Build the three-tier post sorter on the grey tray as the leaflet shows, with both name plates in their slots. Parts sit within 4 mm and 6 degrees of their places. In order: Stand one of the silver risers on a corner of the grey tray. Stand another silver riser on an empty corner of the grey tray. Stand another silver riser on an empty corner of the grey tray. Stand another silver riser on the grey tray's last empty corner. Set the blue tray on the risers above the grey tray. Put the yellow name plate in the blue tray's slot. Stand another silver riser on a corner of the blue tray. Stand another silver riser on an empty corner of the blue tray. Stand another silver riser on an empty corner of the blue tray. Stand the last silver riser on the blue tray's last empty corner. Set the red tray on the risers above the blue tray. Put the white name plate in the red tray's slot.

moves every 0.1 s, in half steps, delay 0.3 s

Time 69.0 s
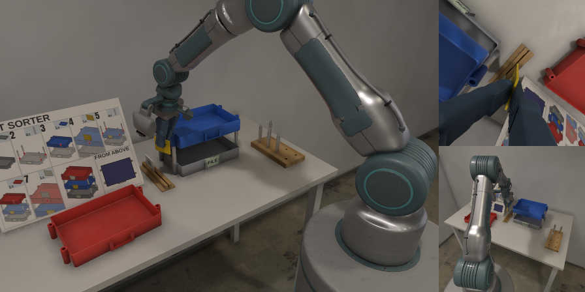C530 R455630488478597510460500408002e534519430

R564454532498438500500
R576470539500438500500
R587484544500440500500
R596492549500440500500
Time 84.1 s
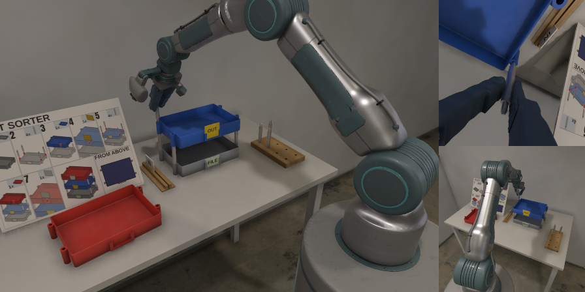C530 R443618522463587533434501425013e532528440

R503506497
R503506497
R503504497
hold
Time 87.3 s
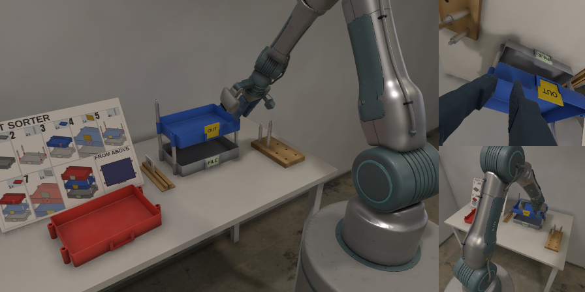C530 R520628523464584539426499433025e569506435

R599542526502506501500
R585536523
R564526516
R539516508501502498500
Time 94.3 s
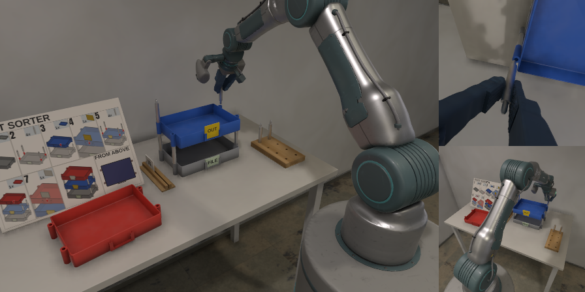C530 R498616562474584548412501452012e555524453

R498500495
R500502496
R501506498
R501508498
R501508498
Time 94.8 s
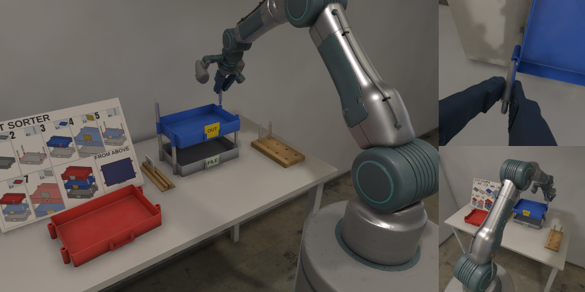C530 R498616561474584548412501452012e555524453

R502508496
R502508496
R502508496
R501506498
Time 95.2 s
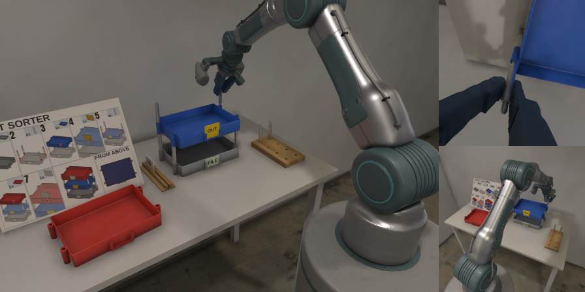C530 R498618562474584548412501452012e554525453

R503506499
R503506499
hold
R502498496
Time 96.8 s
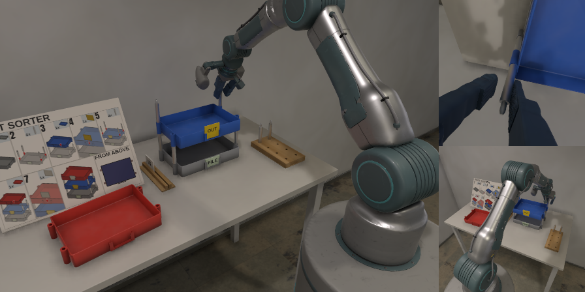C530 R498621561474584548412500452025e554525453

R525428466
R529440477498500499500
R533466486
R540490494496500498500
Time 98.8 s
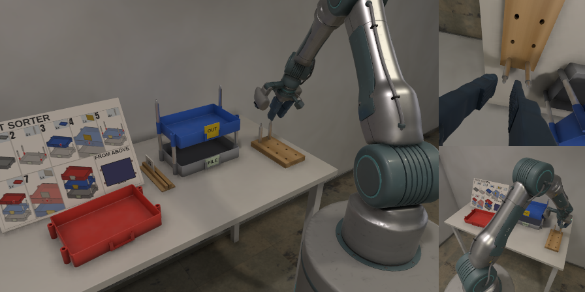C530 R551640550477589539412499452025e578519455

hold
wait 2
R497498496
hold
hold
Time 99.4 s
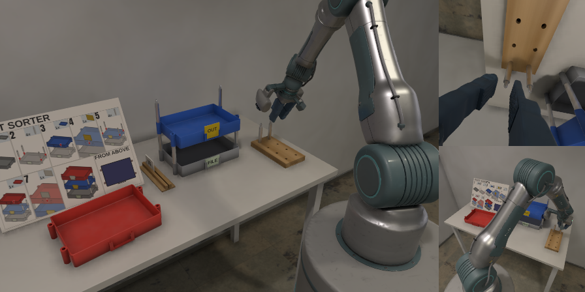C530 R552640550477589539412499452025e578519455

hold
R496514507501500498500
R490532515
R487546520
R487548520
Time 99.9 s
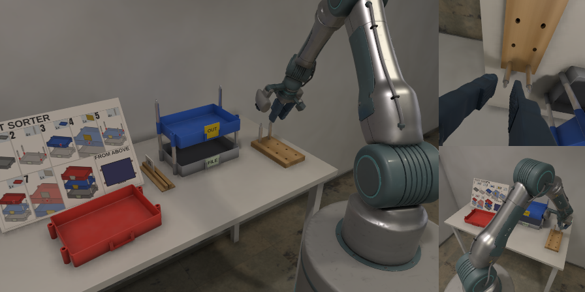C530 R551641550477589539412499452025e577520456

R489544519
R491536516
R496526511
R500518509
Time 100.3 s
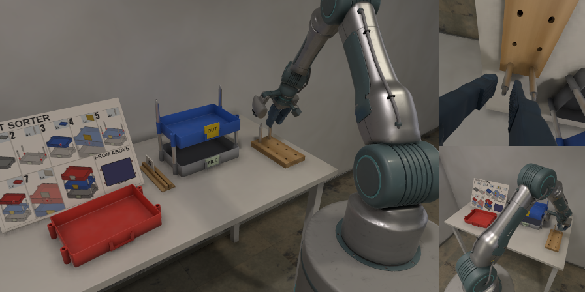C530 R549650554478589539412500452025e575527463

R500508504
R500502500
hold
R501496498501500498475
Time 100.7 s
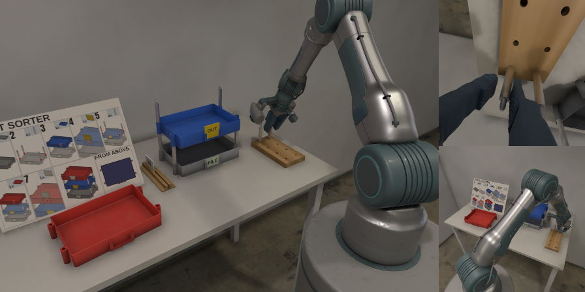C530 R548656557478589540412500452025e574531466

hold
hold
R501498498
hold
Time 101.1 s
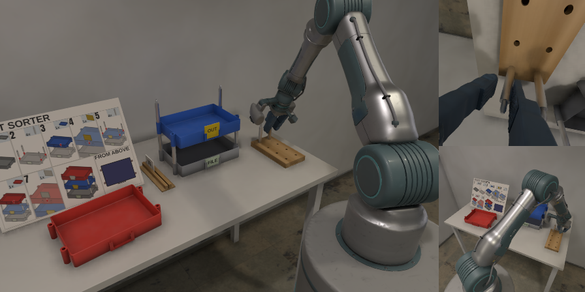C530 R548656558479589540412501452022e574531466

hold
R501498498
R503498499
R503494499
R501478498
R499456497
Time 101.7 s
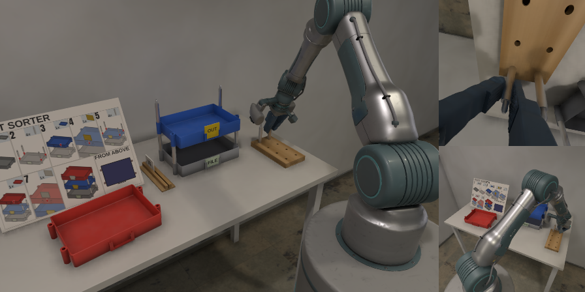C530 R548656558479589540412501452012e574531466

R497434496
R494422494
R487406491
R481394485500498500500
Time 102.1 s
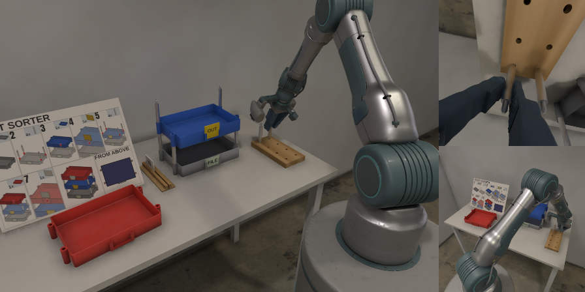C530 R548651558479589540412501452012e575527463

R472386480500496500500
R463390475
R448402466500494500500
R433418457500492500500
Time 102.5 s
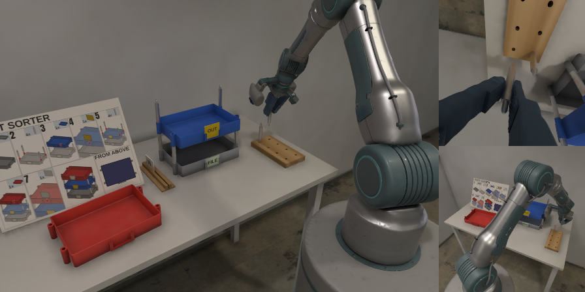C530 R545631556478589540413501451012e575517452

R418440447500490500500
R408458439500490500500
R403478436499488502500
R402490435499488502500
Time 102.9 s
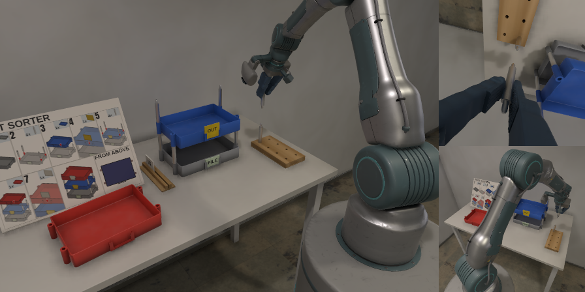C530 R534613548477589539415501447012e572509442

R402496435499488502500
R403498433500488500500
R402498434500488500500
R402496434499488502500
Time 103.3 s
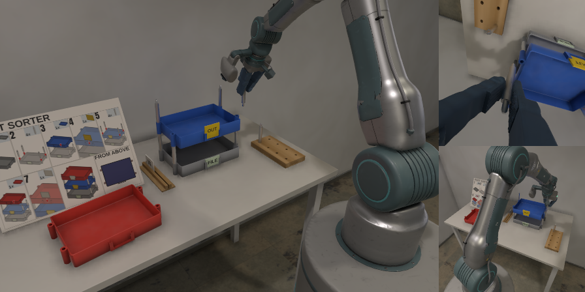C530 R514609536474589537419501441012e565507435

R403498436499488502500
R403498435499488502500
R402498435500488500500
R404498433499488501500
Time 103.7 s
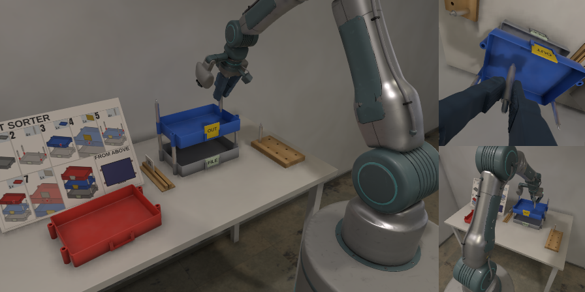C530 R493609522471589534424501435012e558507430

R407500435499488501500
R411502439500490503500
R429508452501492501500
R450518464500494500500
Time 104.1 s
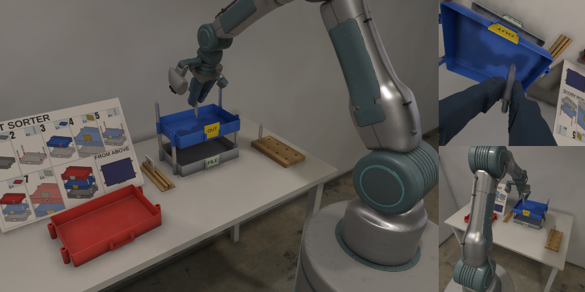C530 R473609509469590532430501429012e550508427

R477524480499496501500
R493526493
R503518497
R504506499
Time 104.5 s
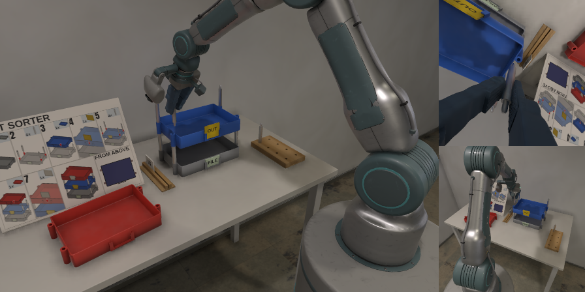C530 R459612500467589530434501425012e544511426

hold
hold
hold
hold
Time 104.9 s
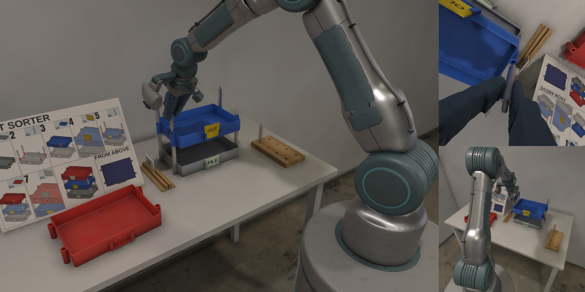C530 R459616500466589530434500425012e543511426

hold
R504498499
R506498500
hold
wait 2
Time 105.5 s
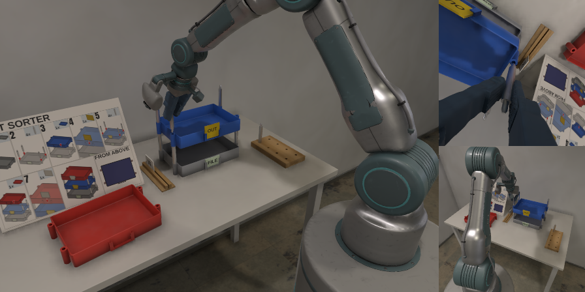C530 R459616500466589530434500425012e543511426

hold
R500496497
R500500497
R500504497
R501508499
R501508499
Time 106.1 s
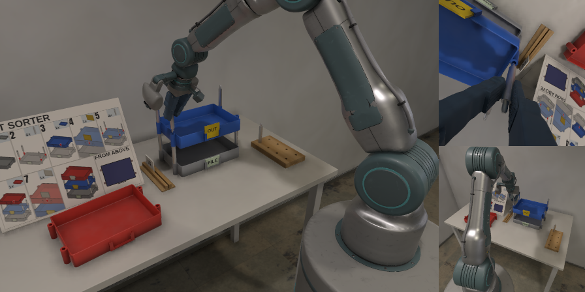C530 R459616500466589530434500425012e543511426

R504508499
R504506499
R504506499
R503508497
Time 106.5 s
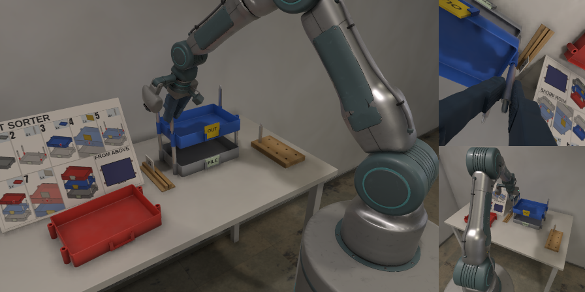C530 R459618500466589530434500425012e543512427

R503508497
R501508499
R501504499
hold
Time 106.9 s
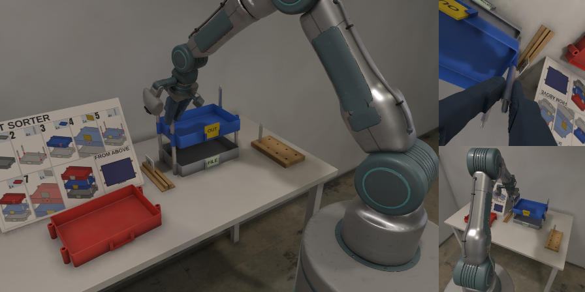C530 R459621500466589530434500425012e542513427

hold
hold
hold
hold
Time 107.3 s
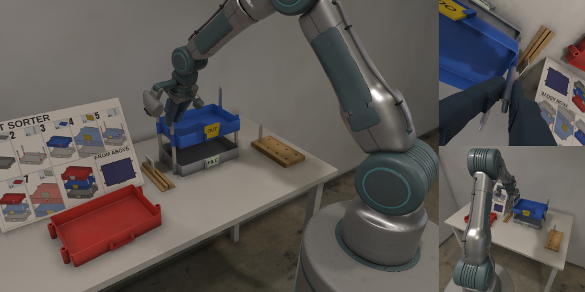C530 R459621500466589530434500425012e542513428

hold
hold
R503500500500500500512
hold
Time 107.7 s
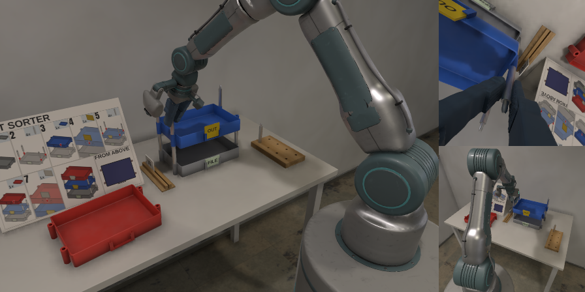C530 R459621500466589530434500425012e542513428

hold
R502498499
R503492497
R506480489
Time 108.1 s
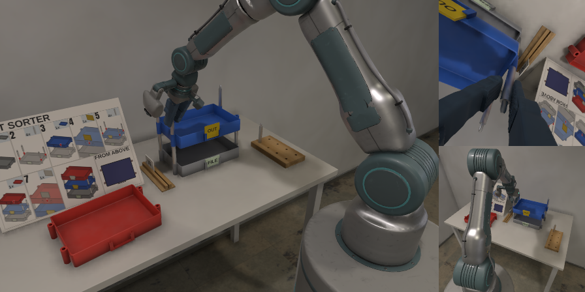C530 R459622500467589530434500425025e541513428

R510464481
R516446475
R524434476
R539436481
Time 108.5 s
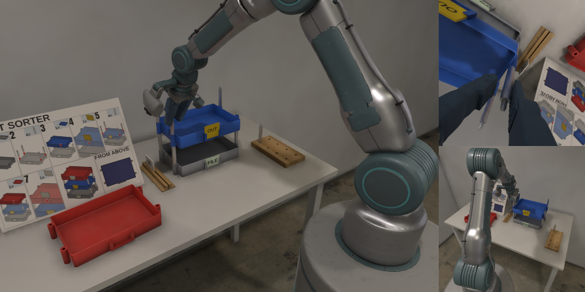C530 R460619498467589530434500425025e543511426

R550440488501500502500
R573446495
R589448501501500502500
R603460511501500502500
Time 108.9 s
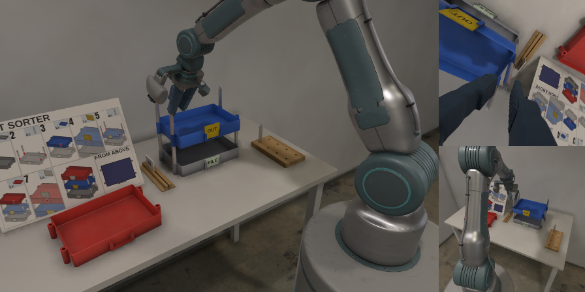C530 R467607494466589530434500425025e552505419

R605478522501500502500
R603502535501500502500
R596522546503500503500
R589538553
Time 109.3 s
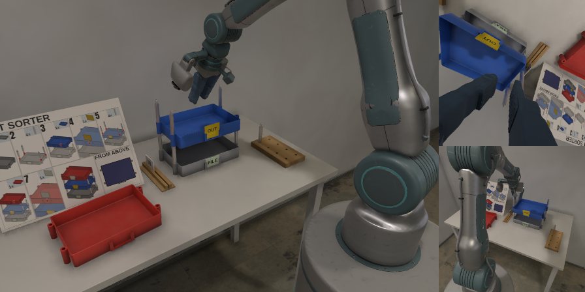C530 R486599497464588531434500425025e565498414

R581548556
R576556559501500502500
R573558559503500503500
R573560559504502502500
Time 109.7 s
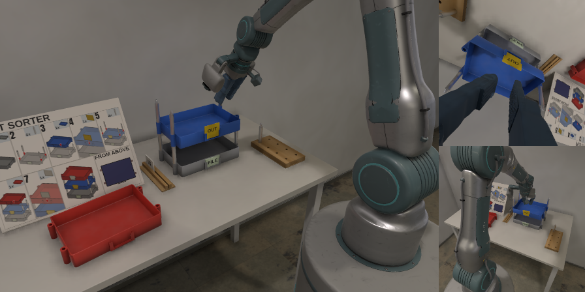C530 R504606507463587532434500425025e570499418

R573558558504502502500
R571560560504500502500
R572558559
R570560558503500500500
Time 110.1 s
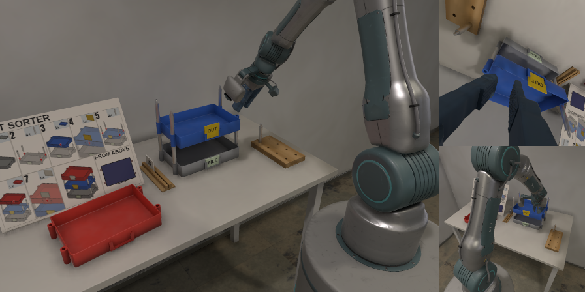C530 R519618520461586534434500425025e571503430

R570558558503500503500
R569556557
R563550554504500502500
R549540540
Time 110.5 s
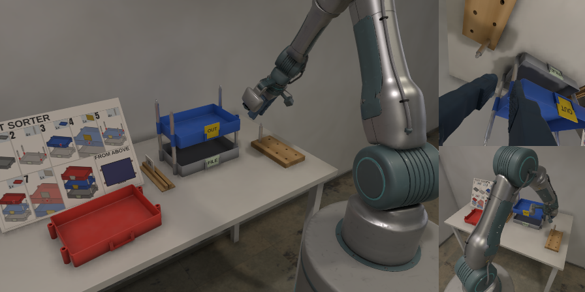C530 R533631532460585534434500425025e575510444

R534526526503502500500
R516512512
R505504503
hold
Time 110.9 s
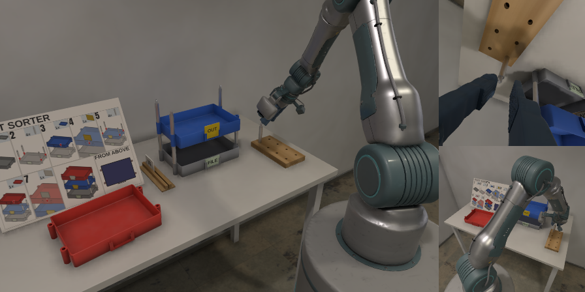C530 R544640542459584536434500425025e579517454

hold
hold
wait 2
R497498497
hold
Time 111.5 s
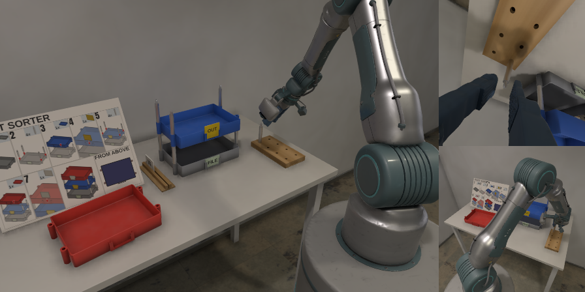C530 R544641543459584536434500425025e580518454

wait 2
R491512505
R484530512
R476546518
R478546520
